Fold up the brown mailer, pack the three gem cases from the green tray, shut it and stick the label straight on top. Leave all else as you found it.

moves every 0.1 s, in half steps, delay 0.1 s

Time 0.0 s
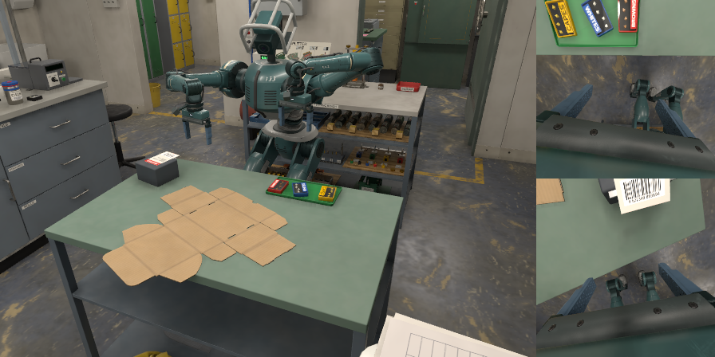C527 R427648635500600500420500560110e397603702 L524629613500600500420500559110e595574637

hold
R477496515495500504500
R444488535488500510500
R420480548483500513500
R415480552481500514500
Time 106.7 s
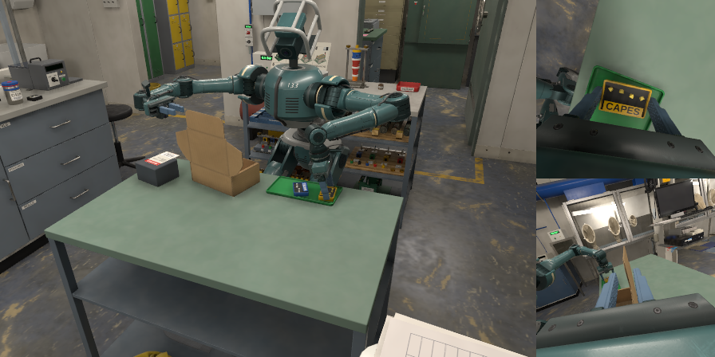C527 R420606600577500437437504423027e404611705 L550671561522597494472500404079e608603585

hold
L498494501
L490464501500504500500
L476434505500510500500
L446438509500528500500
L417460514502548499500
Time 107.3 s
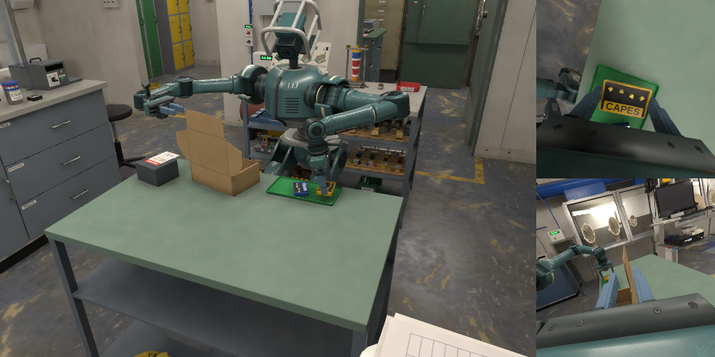C527 R420606600577500437437504423027e404611705 L546662561521597492466500406079e605599583

L401472518502554499500
L397476519501556502500e419462480
L397476519501556502500
L397476517500554500500
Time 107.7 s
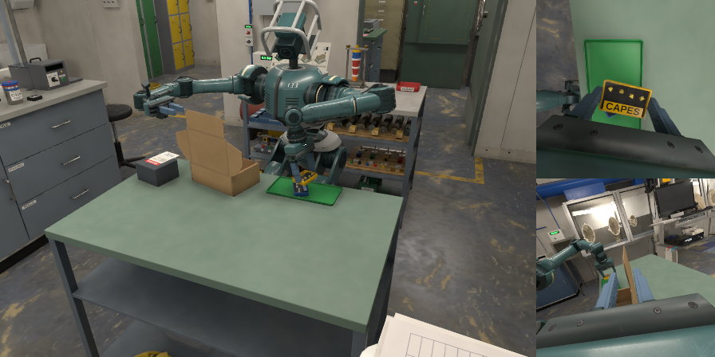C527 R420606600577500437437504423027e404611705 L524655565517597484430501428079e587591578

L399478519502554499500
L398476521501556502500
L400480529501556502500
L403486539501556502500e425484507
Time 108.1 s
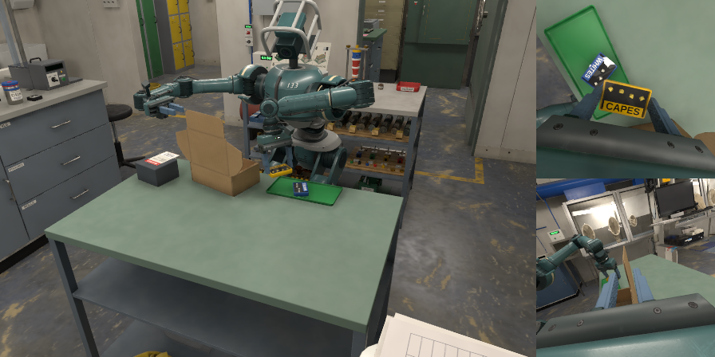C527 R420606600577500437437504423027e404611705 L501650570509597479407501464079e569588577

L409492551501556502500
L413496560500556500500
L417502566502556499500
L418502568502556501500
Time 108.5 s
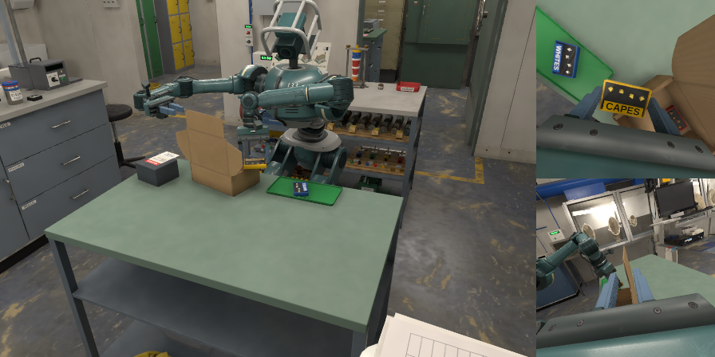C527 R420606600577500437437504423027e404611705 L481649582500597478400501507079e552586580

L418502570501554502500
L418502570500554500500e429498527
L418504570500556500500
L423502566501552502500
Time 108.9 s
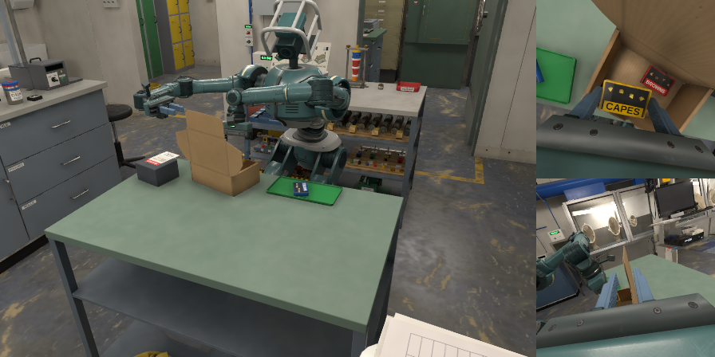C527 R420606600577500437437504423027e404611705 L463649598491598480412501547079e537587585

L453500541502532501500
hold
L500500500
hold
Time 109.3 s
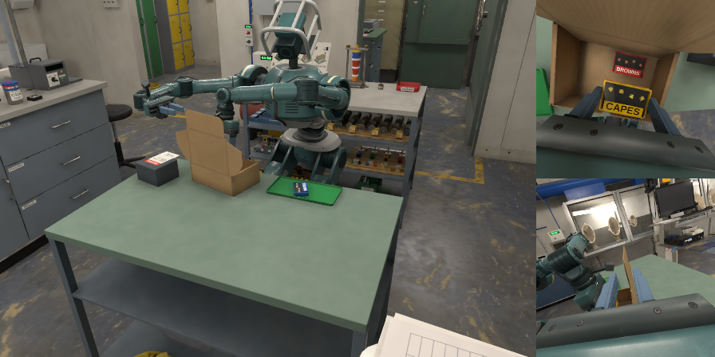C527 R420606600577500437437504423027e404611705 L454649605486598483423500564079e532588587

L500506500
L499536498
L498568499
L498584499
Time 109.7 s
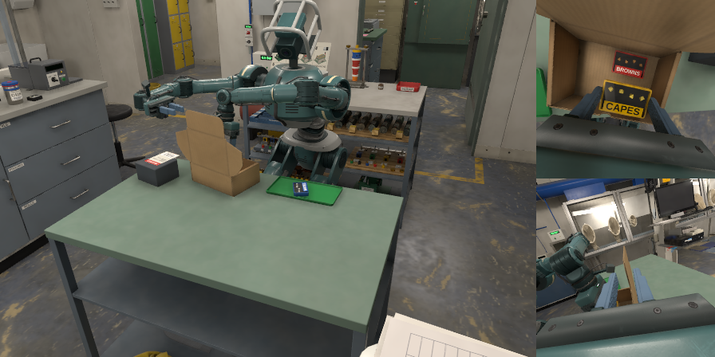C527 R420606600577500437437504423027e404611705 L454655605486598483423500564079e531592587

L500580500
L500564500
L500542500
L502520499
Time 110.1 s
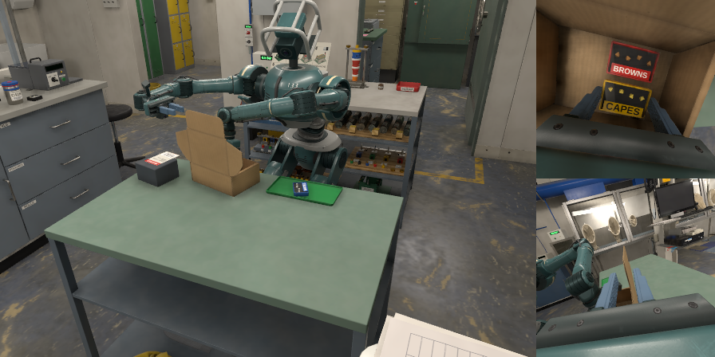C527 R420606600577500437437504423027e404611705 L454671605486598483423500563079e529599586

L502510499500498500512
hold
hold
hold
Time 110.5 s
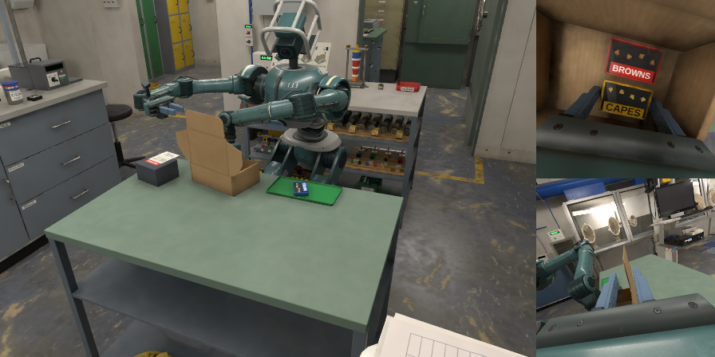C527 R420606600577500437437504423027e404611705 L454673605486597483422500563091e529600586

hold
hold
L500454500
L500408500
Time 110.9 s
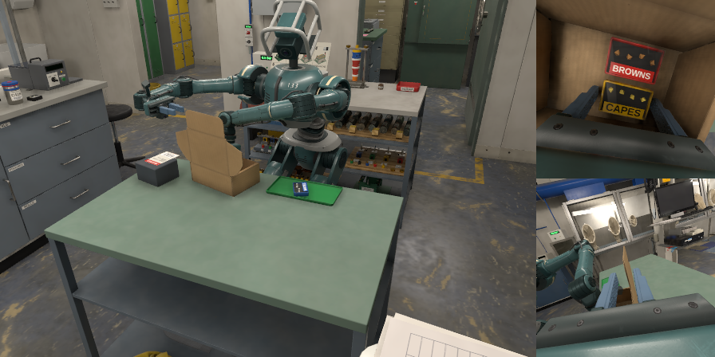C527 R420606600577500437437504423027e404611705 L454669605486598483422500563091e529598586

L505396496
L511410488499496498500e520450505
L528440473499474498500
L547472461500448500500
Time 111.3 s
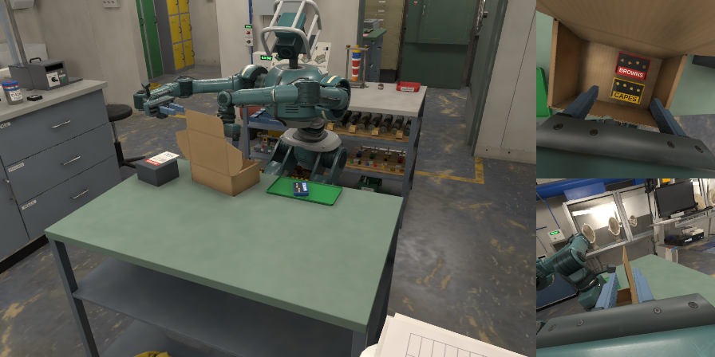C527 R420606600577500437437504423027e404611705 L457649602488598482417500556091e534588586

L561492451498436501500
L565498446498434501500
L567500445500436500500
L570500446499436498500
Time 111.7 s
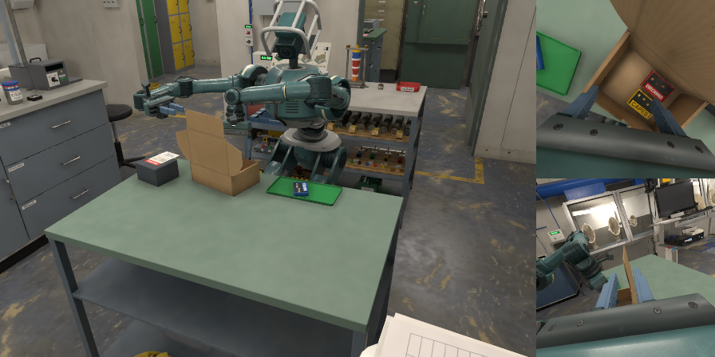C527 R420606600577500437437504423027e404611705 L471649590498598478401500510091e544586582

L568500447499434498500e547488490
L568500447498434501500e547492490
L568502449498436501500e549502488
L570504453499436498500e547502490
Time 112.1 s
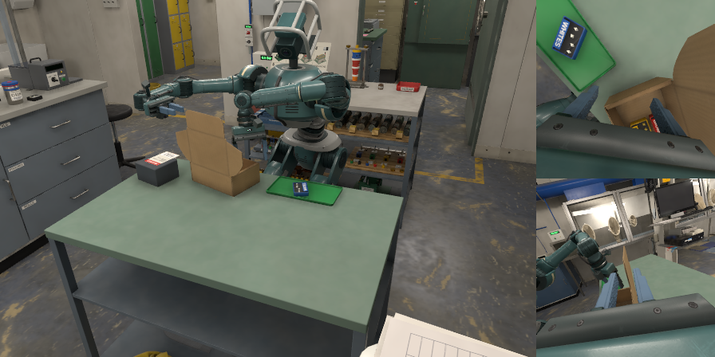C527 R420606600577500437437504423027e404611705 L487649579509597479408500461091e556585580

L570508463499434498500
L571512471498434501503
L575520480498436501500
L578526490500436500500
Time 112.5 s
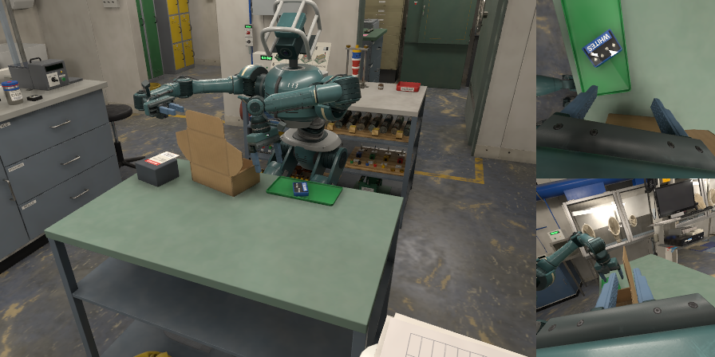C527 R420606600577500437437504423027e404611705 L503652572518597486438500421094e567586578

L578530496499434498500
L579532498499434498500
L579532500500436500500e566514504
L573528500498440501500
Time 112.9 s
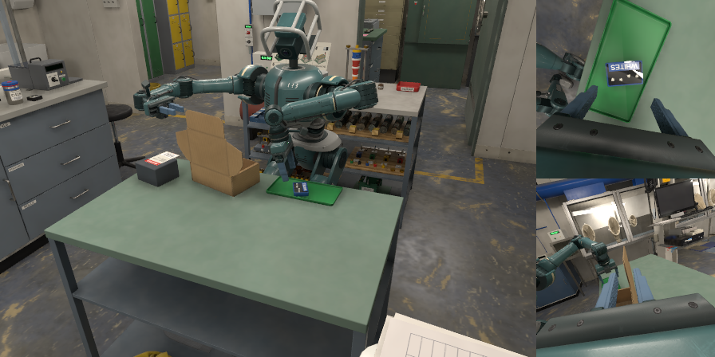C527 R420606600577500437437504423027e404611705 L521659571522597497484501401094e582590578

L542516500498462499500
L513506501
hold
hold
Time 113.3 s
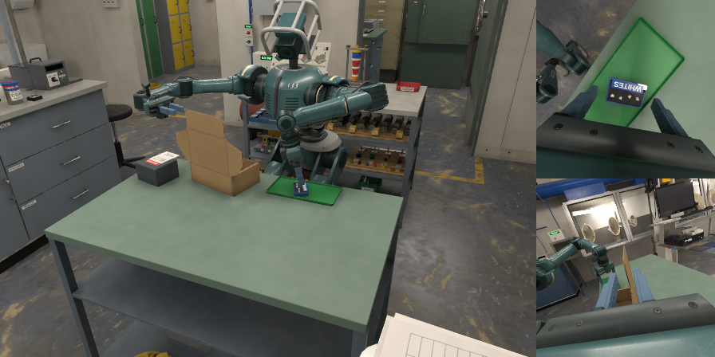C527 R420606600577500437437504423027e404611705 L526661571523597500501500400094e587592578

L503526495500498500500
L504552493500496500500
L503552497
L502536499
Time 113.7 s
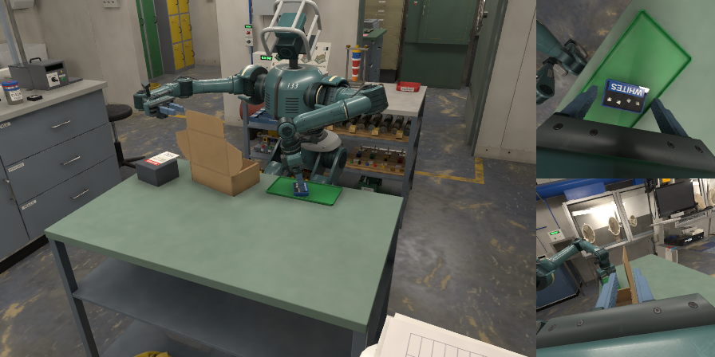C527 R420606600577500437437504423027e404611705 L527669570523597501503500400094e586595577

L500518500
L500506500
hold
L500500500500500500476
hold
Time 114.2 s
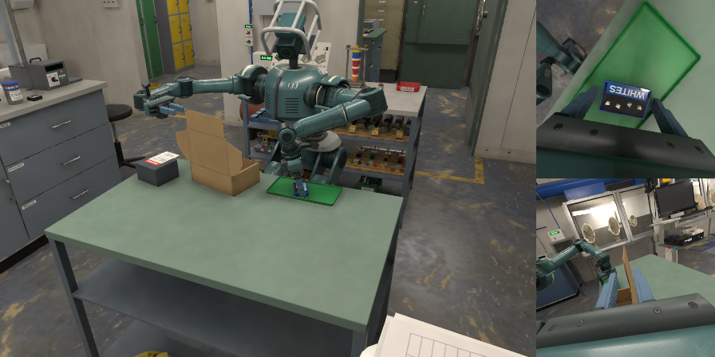C527 R420606600577500437437504423027e404611705 L527672570523597500503500400094e585596577

hold
hold
hold
hold
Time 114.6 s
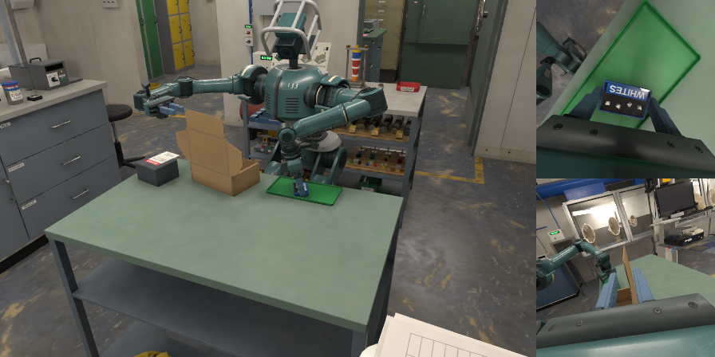C527 R420606600577500437437504423027e404611705 L527672570523597500503500400079e585596577

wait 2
L498494501
L492462500
L482430501500504500500
L453430503500516500500e463464502
L426448505502526499500e431466499
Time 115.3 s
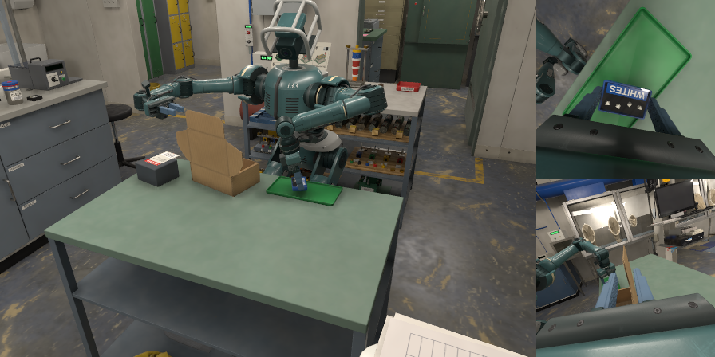C527 R420606600577500437437504423027e404611705 L524662571523597500500500400079e582591578

L412460505502530499500e417472501
L409462508500530500500
L408466512500530500500
L408472520501530502500
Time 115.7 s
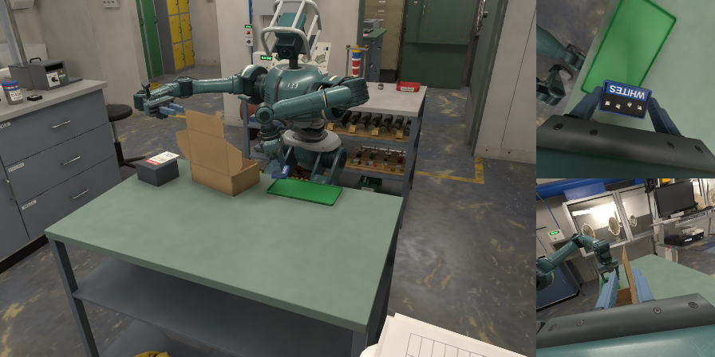C527 R420606600577500437437504423027e404611705 L504652572523597495477501403079e563586578

L411482530501530502500
L414492540500532500500
L413500546500530500500
L414502548499530502500e421498529
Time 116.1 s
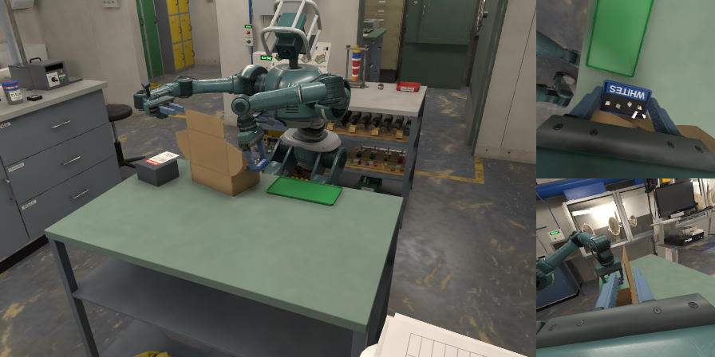C527 R420606600577500437437504423027e404611705 L484649580521597491455501411079e545586582

L416504549499530502500
L422502548501528502500
L453502530500516500500
hold
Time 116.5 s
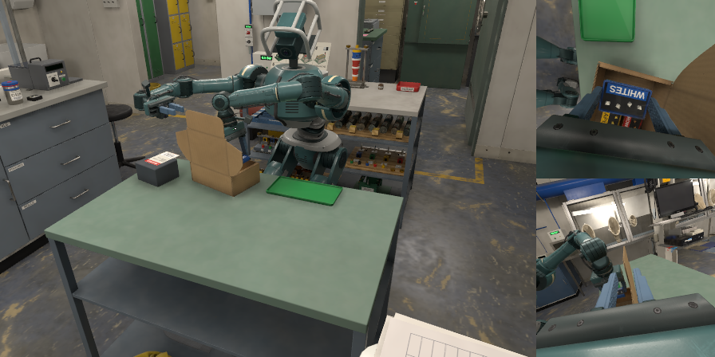C527 R420606600577500437437504423027e404611705 L467650590518597486437501422079e530587589

L500500500501500502500
hold
L499506498
L503536495500498500500
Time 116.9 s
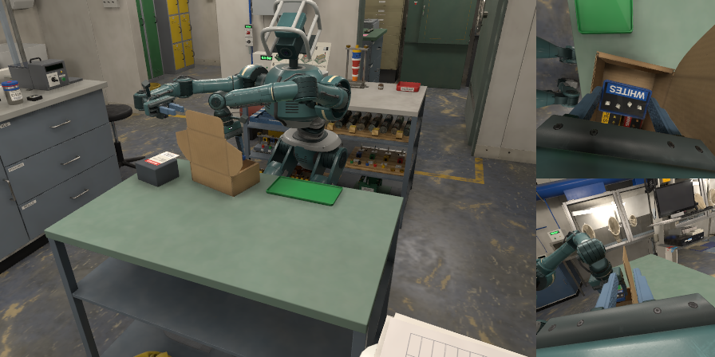C527 R420606600577500437437504423027e404611705 L466650591518597486437500423079e530587589

L504568493500496500500
L503582495
L502580499
L500564500
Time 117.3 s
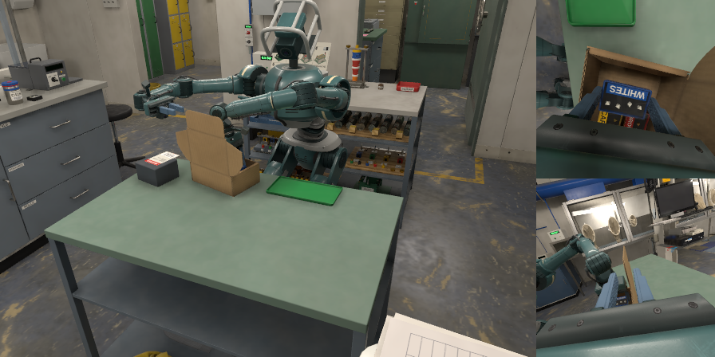C527 R420606600577500437437504423027e404611705 L467664589518597486438500421079e529595587

L500544500
L500520500
L500506500500500500512
hold
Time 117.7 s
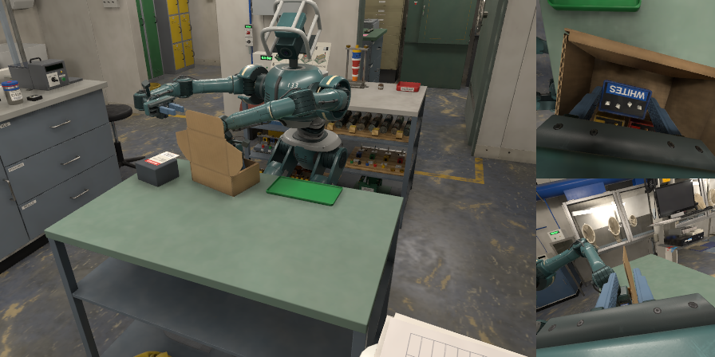C527 R420605600577500437437504423027e404611705 L467672589518597486438500421080e528598586

L500502500
hold
R500500500
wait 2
R525502485497500503472 L500456500500498500497
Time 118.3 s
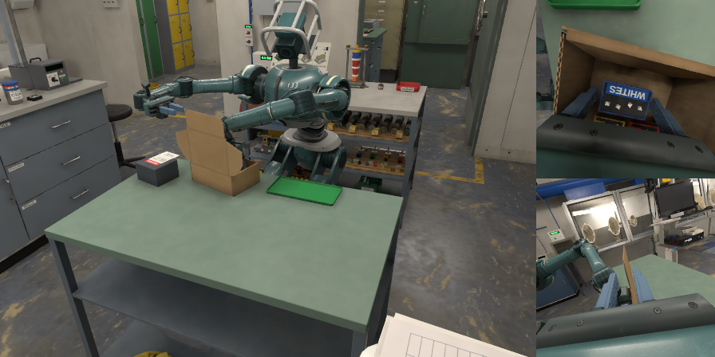C527 R420606600577500437437504423027e404611705 L467673590518597486438500421091e528598586

R551504468495500504500 L500414500500498500486e510452507
R560502462 L503398497e515446508
R552502462 L508408493503500503490e523454502
R530502475 L516436485516500518500
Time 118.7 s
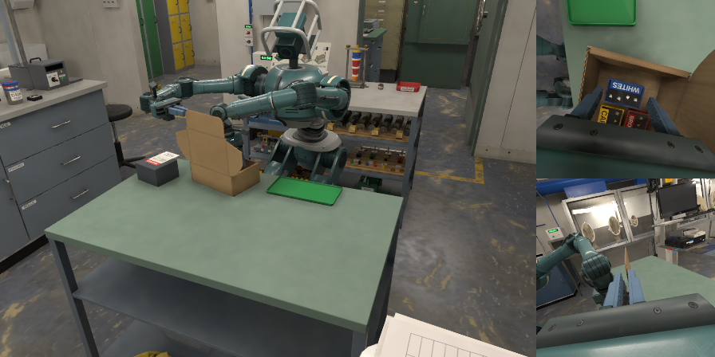C527 R430606594577500437437501423003e405611700 L467655589518598487439500421073e532588587

R512502490 L527466480529502535494
L536484473538502543500
L539490470541500547494
L541492467541500547500
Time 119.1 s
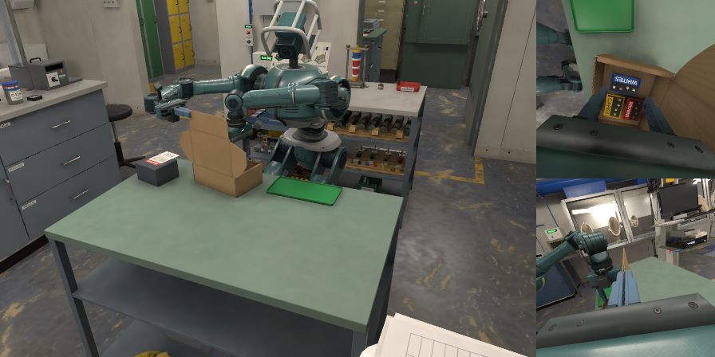C527 R432606592577500437437501423001e405611699 L474647584491599509438501422060e558592577

L541490467539502547494
L541488467539502549500
L539484464541500548494
L524478453538498543500
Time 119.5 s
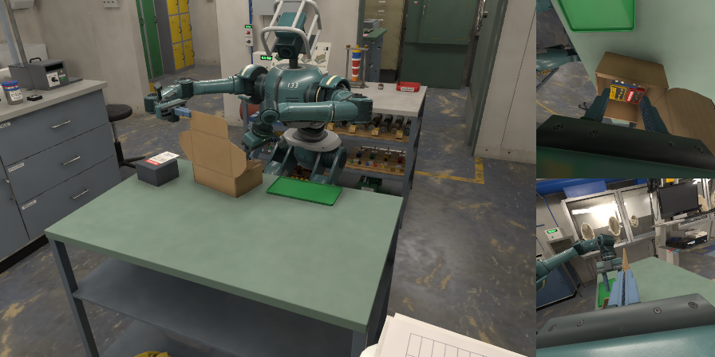C527 R432606592577500437437501423001e405611699 L483644576456582536437500422048e582606574

L506472440536494539493
L489464426536492539500
L479460414536492539493
L467468416528492531500e439524491
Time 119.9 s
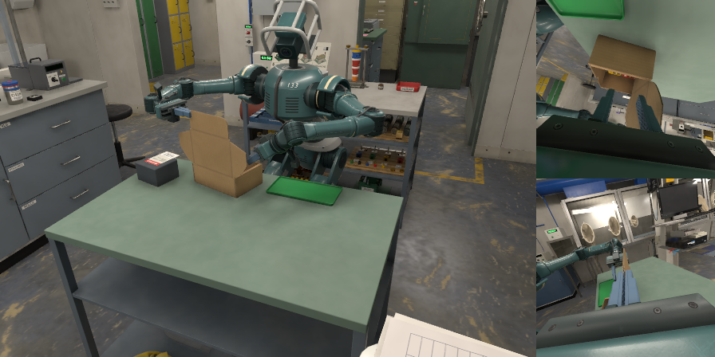C527 R432606592577500437437501423001e405611699 L484637562432552552440503420035e582616574

L458480420519494522496e417510493
L454488436510496512500
L455496459
L448500499
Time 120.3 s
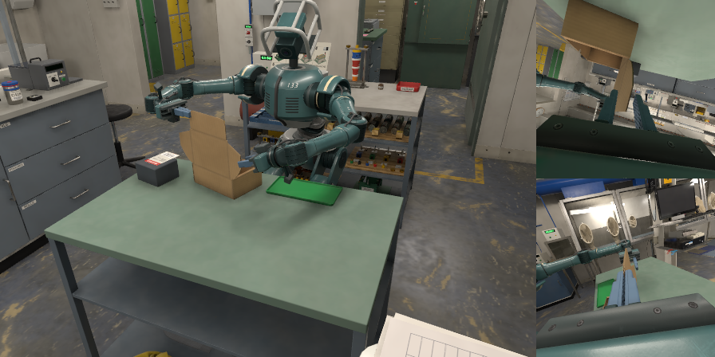C527 R432606591577500436436501423002e405611700 L475633546424534556442505419028e563617573

L442500531499498498514
L472502548
L509500554500500500525
L518498555
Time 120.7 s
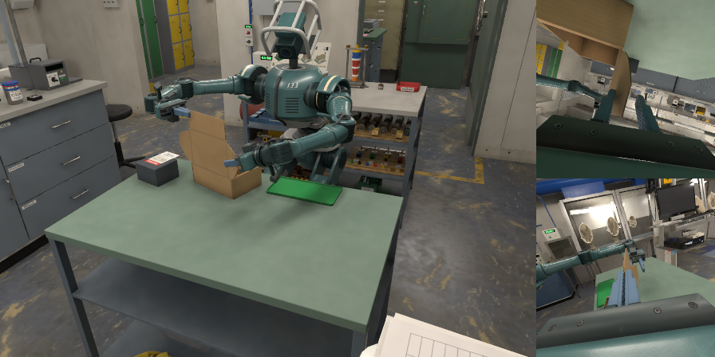C527 R432606592576500436436501424002e405611700 L467633552425535556442505419040e563617573

L502498558
L470500563500506500500
L444502564500512500486
L445502547500512500500e452494501
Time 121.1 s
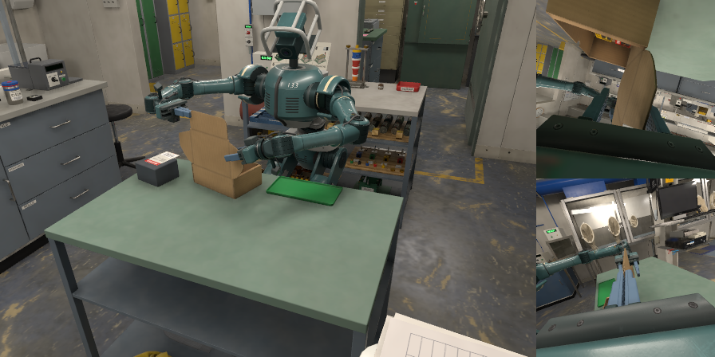C527 R432606592577500436436501423002e405611700 L465633566426534558440504420054e569618573

L458500535500508500460
L469500528500504500460
L476500526500504500466
L481502520
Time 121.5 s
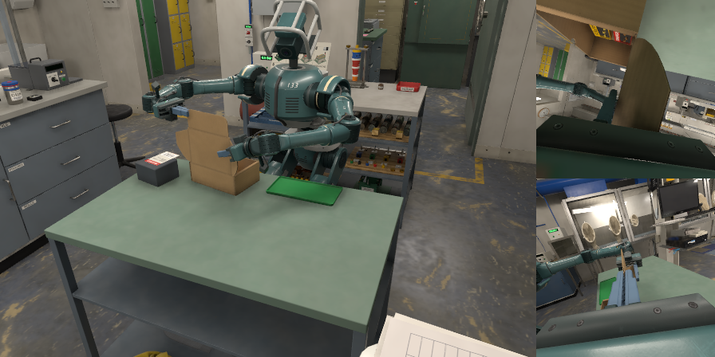C527 R430606593578500437437502422002e405611700 L459633569427534559438504422027e565618573

L479500523
L476500526
hold
hold
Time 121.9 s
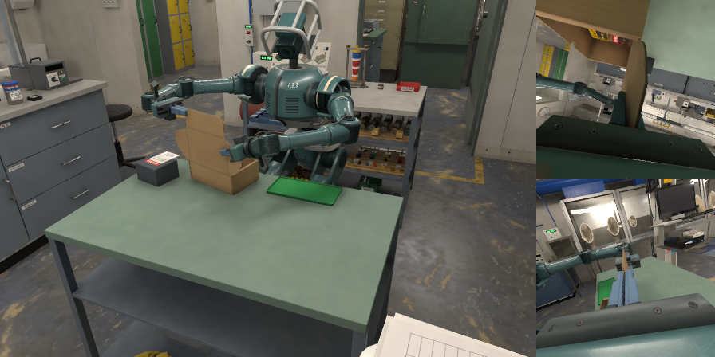C527 R429605594577500436436501423002e404611701 L459633569427534559438505421003e565618573

L476500526
L478500523499504498511
L487498514
L503498503498504501518
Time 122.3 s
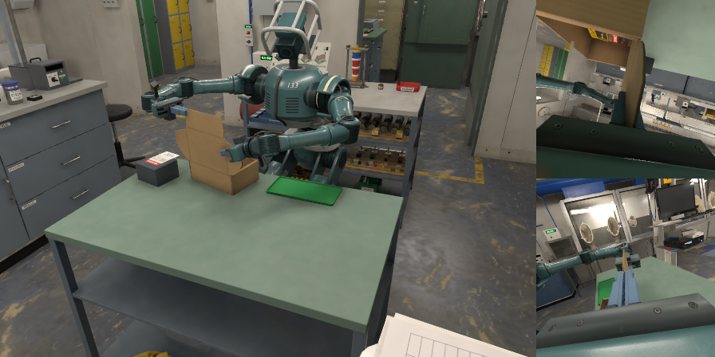C527 R429605594577500436436501423002e405611701 L459633568427534560438505422012e564618573

L518498489
L532500474499500498505
L552500456499496498500
L570500438499492498500
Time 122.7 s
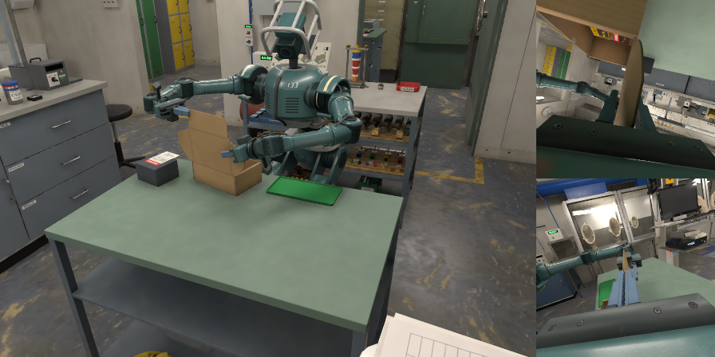C527 R432606592578498437437501422002e405612700 L465633564428534560437505422027e569618573

L576500432499492498500
L570500434499494498500
L527502434
L478504440
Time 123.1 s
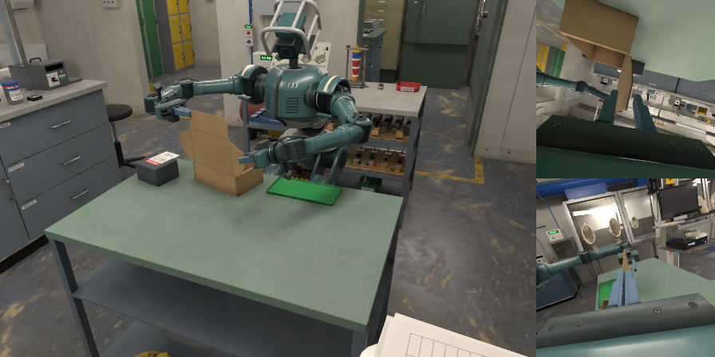C527 R432606592577498437437501422001e405612700 L481632550425535556442505419027e571618573

L469504465500500500500
L487500489
L498498499
hold
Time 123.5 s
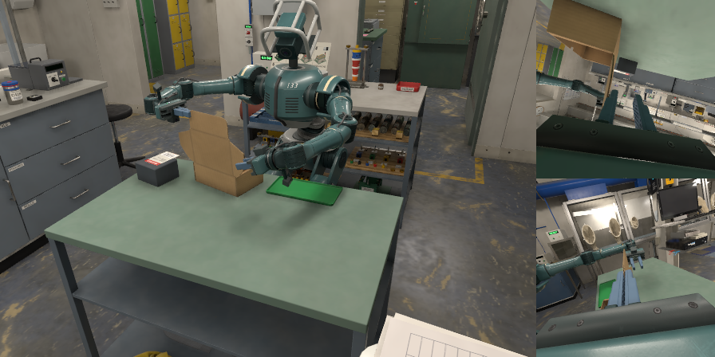C527 R432606592578498437437501422001e405612699 L477633544425535556442505419027e562617573

hold
hold
L489504499502498499500
L477506500
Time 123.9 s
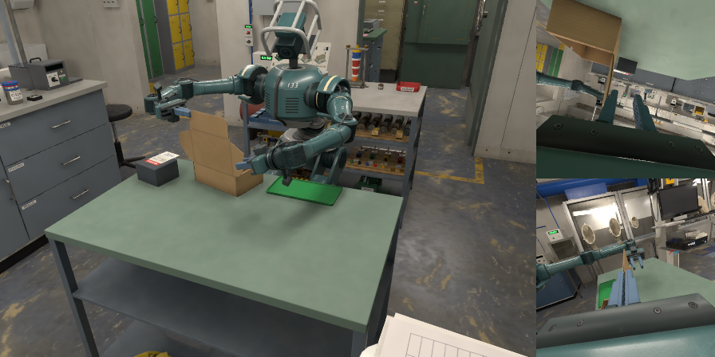C527 R432606592578498437437501422001e405612700 L476633543425535556442505419027e561617573

L468506513501498498500
L470502527499498498515
L498500544e555500495
L526498555500500500527e586496496
